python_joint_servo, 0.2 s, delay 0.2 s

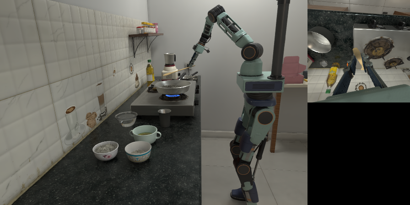R joints 29 42 -46 89 64 67 -115, 439 -446 243, 48 7 -88, -30 95 -8, 20. Torso joints 445. Base. Camera 333 1489 501, 22 -93 -29, -97 -21 -6
arm.servo_j([0.506, 0.733, -0.797, 1.550, 1.117, 1.173, -2.003])
arm.gripper.move(0.020)
torso.move(0.445)
base.move(0.000, 0.000, 0.000)

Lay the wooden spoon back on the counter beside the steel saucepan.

arm.servo_j([0.840, 1.006, -0.662, 1.250, 1.361, 1.267, -1.995])
arm.gripper.move(0.000)
